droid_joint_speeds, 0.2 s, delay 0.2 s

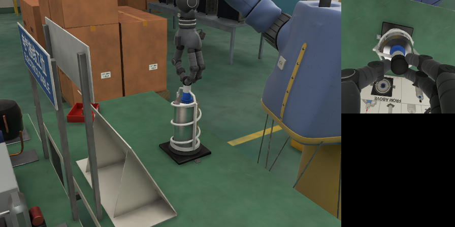R joints 130 26 -102 125 -70 32 74, 547 0 313, -2 5 -100, -48 88 5, 21, tips 0 -22 175, 15 21 177, -15 20 177. Torso joints 538. Camera 807 1102 720, -16 -88 -44, -98 17 1

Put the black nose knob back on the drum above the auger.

[-0.04, 0.00, 0.08, 0.04, -0.07, -0.07, 1.79, 0.96, 0.000, 0.000, 0.000, 0.000, 0.000, 0.000, 0.000, 0.000, 0.000, -0.002]
